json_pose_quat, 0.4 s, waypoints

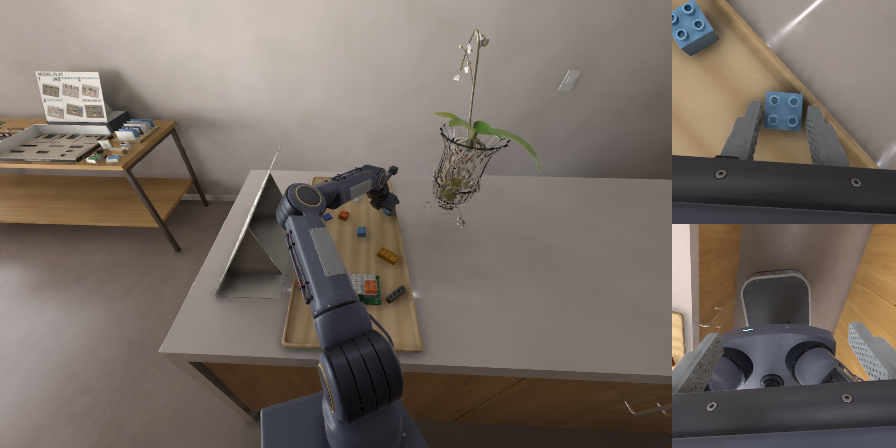R 369 -77 446, 0 0 -100, 0 -100 0, 110. L 364 759 30, 45 22 -87, 45 -89 1, 38. Base. Head 76 44. Camera -8 82 678, 17 70 -70, 97 -24 0
{"right": {"position": [0.369, -0.077, 0.446], "rotation": [0.001, 1.000, 0.000, -0.001], "gripper": 0.110}, "left": {"position": [0.364, 0.759, 0.030], "rotation": [0.057, -0.939, -0.224, -0.253], "gripper": 0.038}, "base": [0.000, 0.000, 0.000], "head": [1.326, 0.769]}

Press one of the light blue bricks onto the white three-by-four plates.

{"right": {"position": [0.368, -0.078, 0.446], "rotation": [0.000, 1.000, 0.000, -0.001]}, "left": {"position": [0.364, 0.760, 0.028], "gripper": 0.000}}
